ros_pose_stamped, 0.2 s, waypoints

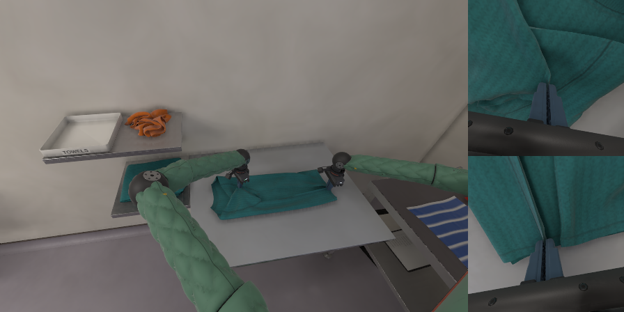R 796 -282 30, 0 0 -100, 100 4 0, 3. L 849 215 42, 0 0 -100, 93 38 0, 2. Base. Camera 83 344 966, 73 -9 -67, -11 -99 2
right_pose: {position: {x: 0.7957, y: -0.2821, z: 0.0300}, orientation: {x: -0.693, y: -0.721, z: 0.001, w: 0.001}}
right_gripper: {position: 0.0025}
left_pose: {position: {x: 0.8494, y: 0.2152, z: 0.0419}, orientation: {x: -0.557, y: -0.831, z: 0.000, w: 0.000}}
left_gripper: {position: 0.0022}
base: {forward: 0.0000, left: 0.0000, turn_left: 0.000}

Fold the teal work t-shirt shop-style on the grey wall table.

right_pose: {position: {x: 0.7967, y: -0.2826, z: 0.0294}, orientation: {x: -0.693, y: -0.721, z: 0.001, w: 0.001}}
right_gripper: {position: 0.0019}
left_pose: {position: {x: 0.8518, y: 0.2157, z: 0.0409}, orientation: {x: -0.557, y: -0.831, z: -0.001, w: 0.000}}
left_gripper: {position: 0.0000}
base: {forward: -0.0002, left: 0.0000, turn_left: 0.000}
